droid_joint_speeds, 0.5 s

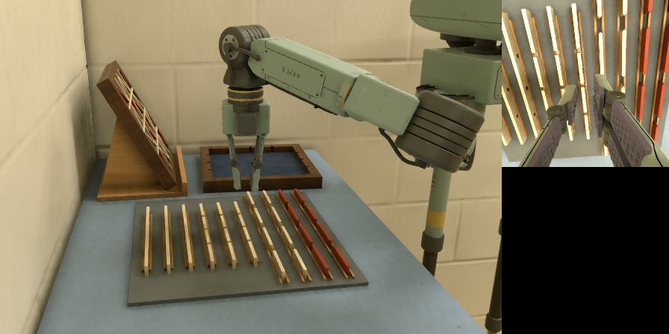R joints -53 105 69 112 67 103 42, 636 -45 934, -1 0 -100, -96 28 1, 18. Torso joints 561. Base. Camera 956 851 1281, -33 -89 -32, -94 34 0

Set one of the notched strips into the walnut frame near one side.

[-0.06, -0.08, 0.13, 0.05, 0.13, -0.10, -0.08, 0.85, 0.000, 0.000, 0.000, 0.000]
